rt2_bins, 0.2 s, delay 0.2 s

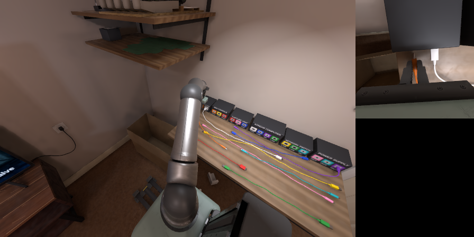R 319 -653 44, 0 -18 -98, -100 1 0, 10. Base. Camera -17 85 683, 44 -56 -70, -79 -61 0

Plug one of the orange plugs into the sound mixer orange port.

0 128 122 128 126 128 128 255 128 128 128
